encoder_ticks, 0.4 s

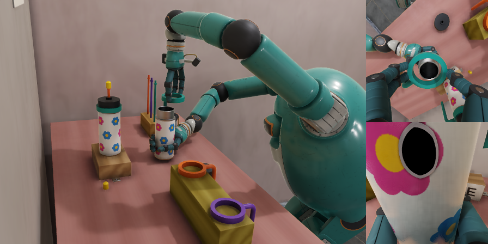R joints 87 42 -78 99 141 15 23, 561 139 55, 45 89 -10, 89 -45 -1, 12, tips 0 -19 144, 12 10 144, -12 10 144. L joints 148 54 -102 83 -54 90 135, 517 98 236, 0 0 -100, 16 99 0, 70, tips 0 45 145, 12 -41 146, -12 -42 147. Torso joints 408. Base. Camera 360 1142 527, 11 -93 -34, -99 -13 5
3034,2528,1164,3180,3648,2224,2306,12,0,-19,144,12,10,144,-12,10,144,3727,2659,893,2990,1432,3077,3587,70,0,45,145,12,-41,146,-12,-42,147,408,0,0,2048

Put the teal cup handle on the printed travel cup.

3036,2529,1162,3180,3651,2224,2306,0,0,-7,140,12,4,143,-12,4,143,3722,2657,891,2987,1430,3072,3589,55,0,26,143,12,-26,145,-12,-26,145,408,0,0,2048
